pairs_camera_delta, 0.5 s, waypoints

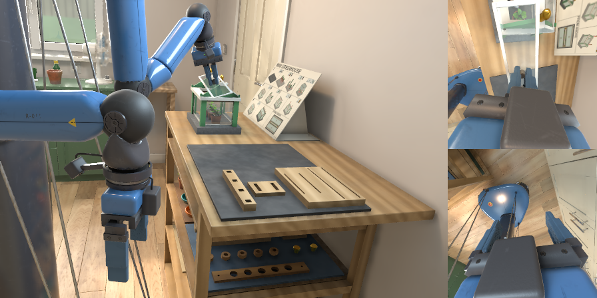R -152 165 551, -8 94 33, -5 33 -94, 94. L -36 -239 1194, 19 77 61, 98 -17 -9, 11. Base. Camera 393, 8 -94 -33

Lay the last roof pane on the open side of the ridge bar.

R: position x=+0 y=+0 z=+0 | L: position x=-34 y=-91 z=+145 rotation rx=-1.4 ry=+5.7 rz=-12.3 grip=-11 | base forward=+0 left=+0 turn_left=+0.0
